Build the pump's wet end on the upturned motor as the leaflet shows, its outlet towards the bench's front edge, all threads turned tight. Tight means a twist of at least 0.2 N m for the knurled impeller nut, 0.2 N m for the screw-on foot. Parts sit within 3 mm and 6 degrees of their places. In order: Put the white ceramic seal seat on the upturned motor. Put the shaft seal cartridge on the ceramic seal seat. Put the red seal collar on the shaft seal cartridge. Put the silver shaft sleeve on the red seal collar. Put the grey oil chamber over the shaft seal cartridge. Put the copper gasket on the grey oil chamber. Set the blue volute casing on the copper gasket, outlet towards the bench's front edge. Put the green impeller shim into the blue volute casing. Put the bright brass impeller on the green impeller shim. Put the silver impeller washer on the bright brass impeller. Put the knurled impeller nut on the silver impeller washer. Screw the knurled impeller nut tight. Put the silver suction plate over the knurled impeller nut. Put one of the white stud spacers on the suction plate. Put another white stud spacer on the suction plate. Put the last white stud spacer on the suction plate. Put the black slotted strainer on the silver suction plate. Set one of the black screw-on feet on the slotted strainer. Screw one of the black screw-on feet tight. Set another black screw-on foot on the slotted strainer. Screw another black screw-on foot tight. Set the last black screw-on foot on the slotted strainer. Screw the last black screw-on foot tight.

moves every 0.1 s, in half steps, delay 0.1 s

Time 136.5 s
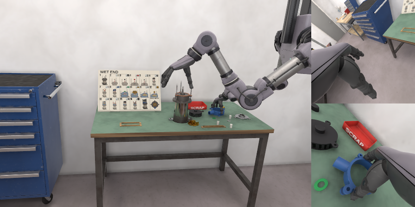C518 R628652704500600500462500592096t514491624i526605625m505604625r485599622l462595607e708580647 L524560508500600500598500479096t515512623i526395624m505394625r484394622l460398603e602570503

R459408488500472500500
R442402481500466500500
R434402479499464498500t502529504i499484504m500487501
R431404478497464499500
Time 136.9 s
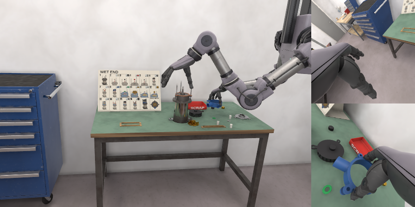C518 R619634701500600501445499583096t514491624i526605625m505604625r485599622l462595607e711572656 L524560508500600500598500479096t515512623i526395624m505394625r484394622l460398603e602570503

R431404478498464501500
R430402477500464500500
R430402477500466500500
R432404476500468500500
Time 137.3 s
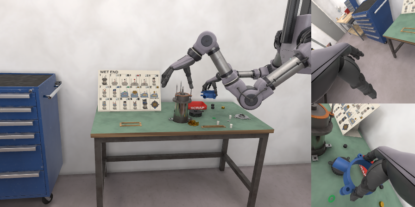C518 R605614696500600500426500567096t515490624i526605625m505604625r485598622l462595607e706565665 L524560508500600500598500479096t515512623i526395624m505394625r484394622l460398603e602570503

R432402476498468501500
R430404472498468501500
R429408470500468500500
R424412464500466500500
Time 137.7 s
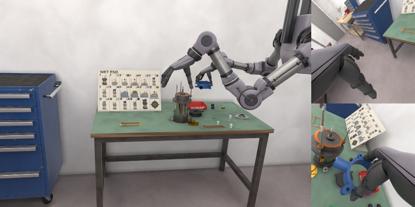C518 R591595691500600500412500548096t515490624i526605625m505604625r485598622l462595607e695563670 L524560508500600500598500479096t515512623i526395624m505394625r484394622l460398603e602570503

R419420460500466500500
R413434454500464500500
R409452445500464500500
R405474438500464500500
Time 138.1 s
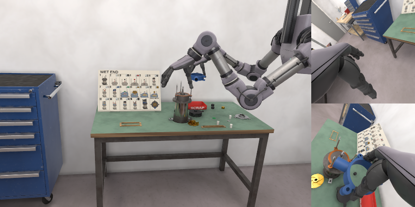C518 R575580682500600500403500525096t515490624i526605625m505604625r485598622l462595607e672570663 L524560508500600500598500479096t515512623i526395624m505394625r484394622l460398603e602570503

R401494436500462500500
R410512440500466500500
R428520451501472502500
R455518468501482502500t503530504i499485504m500488501r500497500
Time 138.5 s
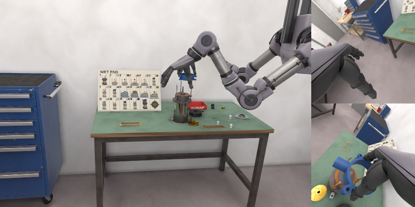C518 R556580669501600500400501500096t515490624i526605625m505604625r485598622l462595607e646573647 L523560508500600500598500479096t515512623i526395624m505394625r484394622l460398603e602570503

R481508485
hold
Ri499484504r500496501
hold
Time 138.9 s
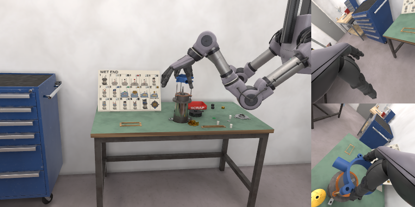C518 R552582666500600500400500494096t516490624i526605625m505603626r485598622l462595607e640572642 L524560508500600500598500479096t515512623i526395624m505394625r484394622l460398603e602570503

hold
R500508504494498501500t500530504i499485504r499497500
R498516505489498501500
R500520504491498500500
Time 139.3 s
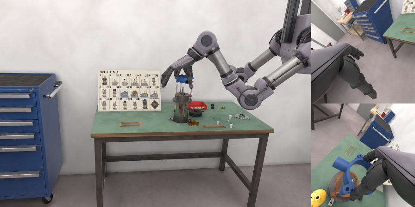C518 R552583666500600498400500494096t516490624i526605625m505603626r485598622l462595607e641572643 L524560508500600500598500479096t515512623i526395624m505394625r484394622l460398603e602570503

R501516502
R500520500
R500522500
R500528500
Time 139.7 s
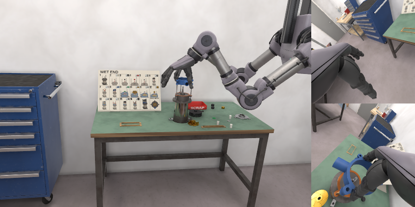C518 R552587667500600495400499493096t515490624i526605625m505603626r485598622l462595607e643573644 L524560508500600500598500479096t515512623i526395624m505394625r484394622l460398603e602570503

R500532500
R500544500
R500552500
R500558500
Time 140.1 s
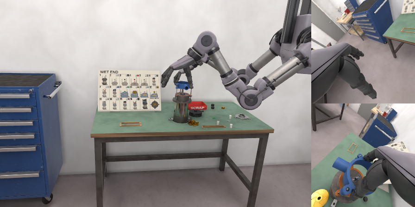C518 R552595667500600495400499493096t515490624i526605625m505603626r485598622l462595607e645575642 L524560508500600500598500479096t515512623i526395624m505394625r484394622l460398603e602570503

R500552500
R500540500
R500526500
R501512502
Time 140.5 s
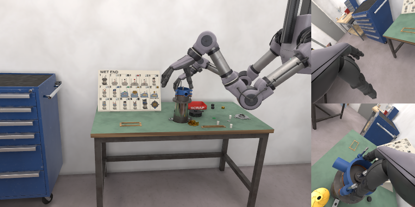C518 R552605666500600495400499493096t515490624i526605625m505603626r485598622l462595607e647577640 L524560508500600500598500479096t515512623i526395624m505394625r484394622l460398603e602570503

hold
hold
R500502500t501515503i500493502m500494500r500498500l500501500
Rt500499500i500501500m500499500r500499500l500501500
Rm500501500r500501500
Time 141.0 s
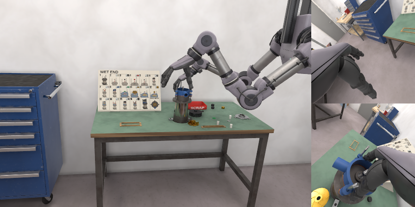C518 R552606667499600495400499493096t515489623i526605625m505603626r485598622l462596606e647577640 L524560508500600500598500479096t515512623i526395624m505394625r484394622l460398603e602570503

hold
Rt500501500i500501500m500501500r500502500l500501499
Ri500501500m500502500r500502500l499503499
Rt500495497i501505497m500505498r500505500l499505498
Rt500495497i501505497
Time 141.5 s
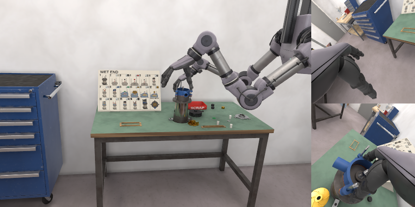C518 R552606667500600495400499493096t515487623i526607624m505606626r484600622l462595607e647577640 L524560508500600500598500479096t515512623i526395624m505394625r484394622l460398603e602570503

Rt500497498i501505497
Rt500501500i501504496
R500490500i501505496
R500472500i500503497m500501499r500501500l500501499
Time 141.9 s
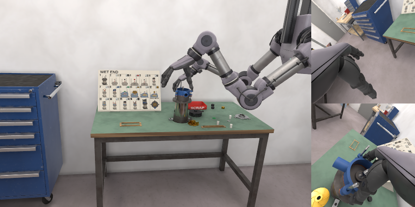C518 R552606667500600495400499493096t515484620i526610622m505610624r484604622l461599605e647577640 L524560508500600500598500479096t515512623i526395624m505394625r484394622l460398603e602570503

R498446501503500501500t500499500i500501500r500505499l499503498
R500424500506500499500i500498502r499507497l499506496
R499414498506500499500t500498500m500501500l499507496
R499424498506500499500m500501500
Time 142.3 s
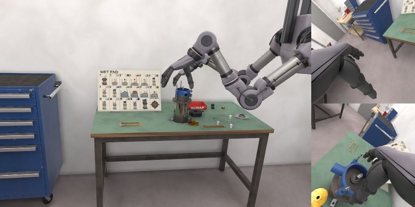C518 R552594667500600498400500493096t515484621i527612621m505611623r484609620l460603602e645576641 L524560508500600500598500479096t515512623i526395624m505394625r484394622l460398603e602570503

R500448500
R500476500
hold
hold
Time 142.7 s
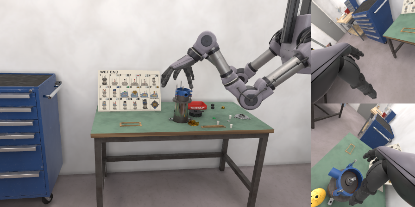C518 R552585667500600500400500493096t515483621i526610622m505611623r483611619l459607600e642573642 L524560508500600500598500479096t515512623i526395624m505394625r484394622l460398603e602570503

hold
Ri500499500m500493501r500499501
Rt500502501i500498502m500469497r502478502l501493504
Rt500504502i499496502m500444479r505446490l508463507
Rt500505502i499495502m500443456r505433460l513436487
Rm500465460r503455450l511442461
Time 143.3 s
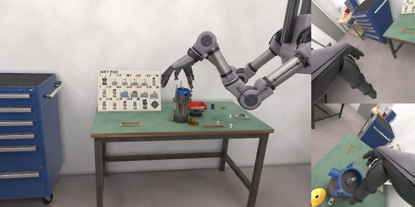C518 R552585667500600500400500493095t515484621i526609623m505579619r486586620l462595606e642573642 L524560508500600500598500479096t515512623i526395624m505394625r484394622l460398603e602570503

Ri500498501r501482462l506469454
hold
Rm500499494r500499493
Rt500502501i500498501l500500497
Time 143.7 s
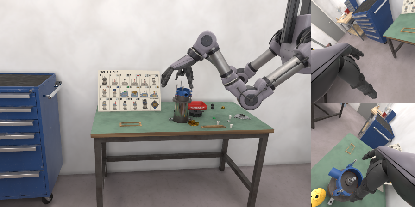C518 R552585667500600500400500493072t515488623i526605624m505544579r489540571l473538563e642573642 L524560508500600500598500479096t515512623i526395624m505394625r484394622l460398603e602570503

R521498505500496500500t500509501i499493501
R557496512500490500500t500512501i499489501
R589504522500482500500t500513500i499488500
R607516528500476500500t500511495i499490496
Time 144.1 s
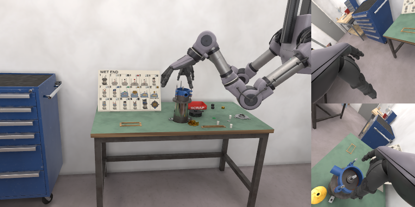C518 R556585668500600500400500490060t515496624i525597626m505543574r489540567l473538560e647574646 L523560508500600500598500479096t515512623i526395624m505394625r484394622l460398603e602570503

R609532532500472500500t500511490i499490492
R605548534499470498500t500511486i499490488
R596566534497472499500t500510488i499490487
R583578532497476499500t500510494i499491492
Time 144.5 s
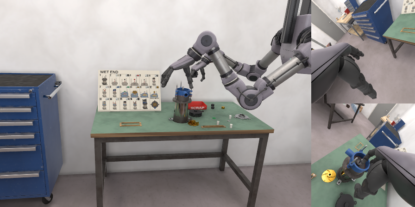C518 R578590674500600501404501472037t515511615i524582618m505543574r489540567l473538560e675569665 L524560508500600500598500479096t515512623i526395624m505394625r484394622l460398603e601570503

R576588531498480501500t500504497i500496496
R571594530498486501500t500504499i500497499
R567600527
R563600523500500500500t500507499i499493498m500500498r500501498l500500498
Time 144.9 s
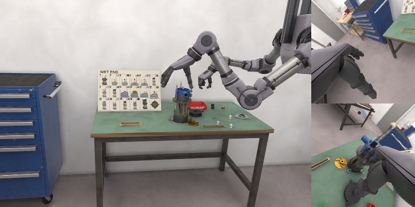C518 R593608680500600500409500458025t515519608i523574609m505543574r489540567l473538560e694558674 L524560508500600500598500479096t515512623i526395624m505394625r484394622l460398603e602570503

R563602520500506500500t500501500i500498500m500501500r500501500l500500499
R564598517500508500500t501504499i500496499m500500499r500500499
R563600516500512500500t500498501i500502501m500500501r500500501l500500501
R561602512500514500500
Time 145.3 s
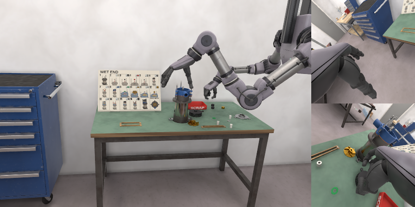C518 R606628685500600500408500461019t516523608i523570609m505544573r489540566l473538558e702559672 L524560508500600500598500479096t515512623i526395624m505394625r484394622l460398603e602570503

R550596509500512500500
R537582505500508500500
R518552504
R507522501502502499500
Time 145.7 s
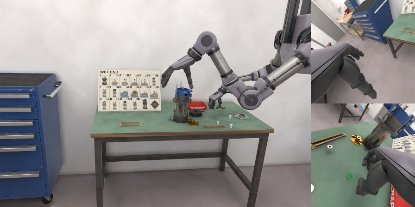C518 R617648687500600499405500468021t515522609i523572609m505543574r489540566l473538559e705566665 L524560508500600500598500479096t515512623i526395624m505394625r484394622l460398603e602570503

hold
R500500500
hold
R495514496
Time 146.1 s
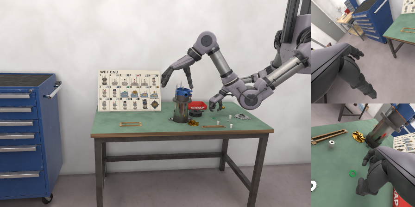C518 R618651687500600500405500469021t515522609i523572609m505543574r489540566l473538559e705567663 L524560508500600500598500479096t515512623i526395624m505394625r484394622l460398603e602570503

R492536489
R490552485
R491554484
R495544491
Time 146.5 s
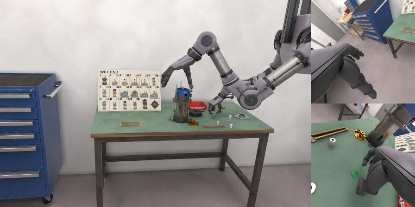C518 R617657685500600500405500469021t515522609i523572609m505543574r489540566l473538559e702573659 L524560508500600500598500479096t515512623i526395624m505394625r484394622l460398603e602570503

R498532496
R500520500
hold
hold
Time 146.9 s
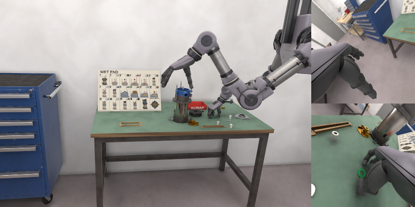C518 R616664684500600500405500469021t516522608i523571609m505543574r489540566l473538559e697577655 L524560508500600500598500479096t515512623i526395624m505394625r484394622l460398603e602570503

hold
Rt500504500i500497500
Rt500505500i500496500
hold
Ri500496501
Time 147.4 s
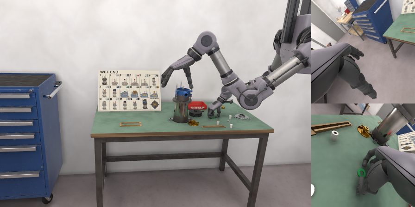C518 R616664684500600500405500469015t516526608i523568609m505543574r489540566l473538559e697577655 L524560508500600500598500479096t515512623i526395624m505394625r484394622l460398603e602570503

Ri500496501
Ri500496501
Rt500502500i500496500
Rt500503500i500495500
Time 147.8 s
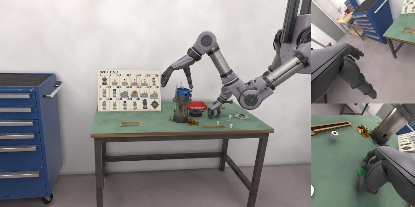C518 R616664684500600500405500469012t516527608i522564609m505543574r489540566l473538559e697577655 L523560508500600500598500479096t515512623i526395624m505394625r484394622l460398603e602570503

Rt500503500
Rt500499500i500499500
Rt500503499i500497499m500500498r500500498l500500498
Ri500497498m500500497r500500497
Rt500505499i500496499m500500497l500500497
Rm500500497r500500497
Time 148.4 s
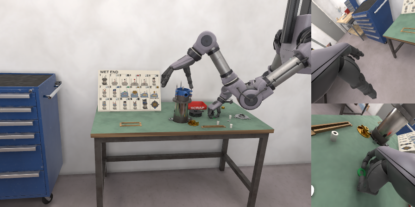C518 R616664684500600500405500469010t516528608i522562609m505544572r489540565l473538558e697577655 L523560508500600500598500479096t515512623i526395624m505394625r484394622l460398603e602570503

Rm500500497r500500497l500500498
Rm500500497l500500498
Rm500500497r500500497l500500498
R503498501
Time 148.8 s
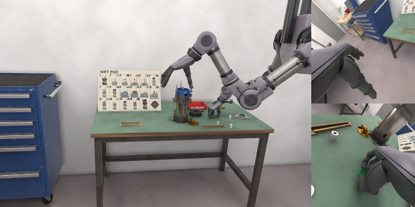C518 R616664684500600500405500469010t515528608i522562609m505544569r489540561l473538555e697577655 L524560508500600500598500479096t515512623i526395624m505394625r484394622l460398603e602570503

R503488501i500496498m500500497r500501497l500501498
R497468499500502500500
R493446499500506500500
R477428499500516500500
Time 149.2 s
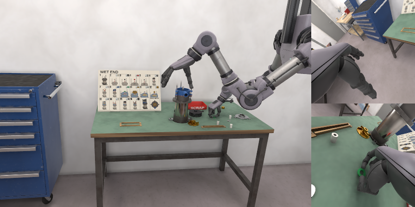C518 R616661684500600500405500469010t515528608i522562610m505544565r488541558l473538553e699576656 L524560508500600500598500479096t515512623i526395624m505394625r484394622l460398603e602570503

R458416498500528500500m500501499r500501500l500501499
R439406497498538501500
R435402497498540501500
R436402500500540500500
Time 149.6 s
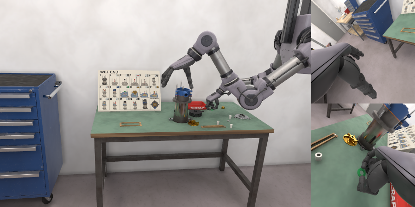C518 R608644683500600500401500487010t515528608i522562610m505544564r488542558l472539552e703572659 L524560508500600500598500479096t515512623i526395624m505394625r484394622l460398603e602570503

R439402501500540500500
R438402500500540500500
R440400499500540500500
R441400496500540500500
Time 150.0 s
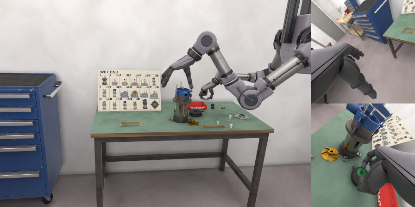C518 R594621683500600500402500518011t515528608i522562610m505545564r488542558l472539552e695574659 L524560508500600500598500479096t515512623i526395624m505394625r484394622l460398603e602570503

R440398494500540500500
R436402492500538500500
R432404487502538499500
R424412482502540499500
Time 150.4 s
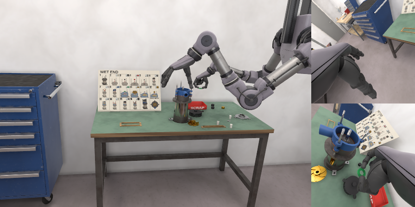C518 R583603682500600499409500542011t515528608i522562609m505545564r488542558l472539552e682578655 L524560508500600500598500479096t515512623i526395624m505394625r484394622l460398603e602570503

R417424473502540499500
R408448461499536498500
R401472452499532498500
R407494451501526497500
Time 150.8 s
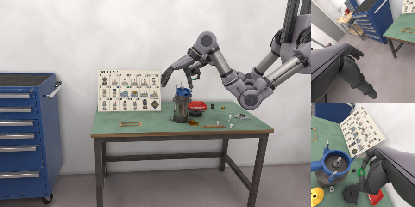C518 R567588678499600499424500565011t515528608i522562609m505545564r488542558l472539552e652581638 L524560508500600500598500479096t515512623i526395624m505394625r484394622l460398603e602570503

R424512457502520499500
R455516472502512499500
R482510487
hold
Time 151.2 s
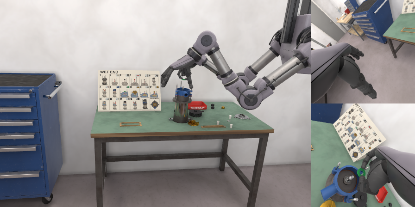C518 R552588669500600499435501576011t515528608i522562609m505545564r488542558l472539552e635576623 L523560508500600500598500479096t515512623i526395624m505394625r484394622l460398603e602570503

hold
R502506499
R502526499t502504498
R504546498
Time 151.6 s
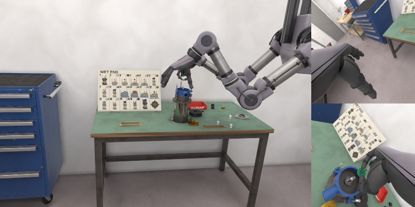C518 R551588669500600500435500576011t515528608i522562609m505545564r488542558l472539552e634576622 L524560508500600500598500479096t515512623i526395624m505394625r484394622l460398603e602570503

R504552498
R502546499
R500534500
R500526500
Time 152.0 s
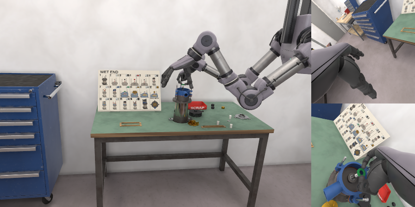C518 R552599669500600500435500576011t516528608i522562609m505545564r488542558l472539552e638579621 L524560508500600500598500479096t515512623i526395624m505394625r484394622l460398603e602570503

R500526500
R500530500
R500528500
R500524500
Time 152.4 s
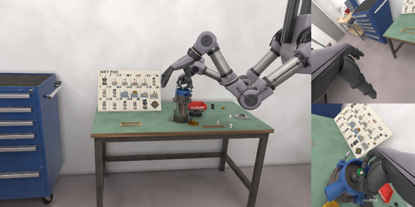C518 R552604669500600500435500576011t516528608i522562609m505545564r488542558l472539552e639580621 L524560508500600500598500479096t515512623i526395624m505394625r484394622l460398603e602570503

R500514500
hold
R500502500
hold
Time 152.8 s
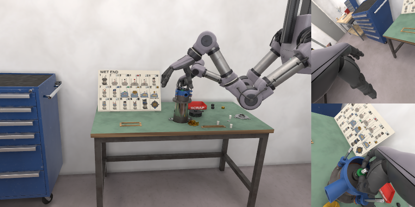C518 R552607669500600500435500576011t516528608i522562609m505545564r488542558l472539552e640581621 L524560508500600500598500479096t515512623i526395624m505394625r484394622l460398603e602570503

Rt501503499i500497499
Rt500501500i500499500
Rt500499500i500501500
hold
Rt500498500i500502500
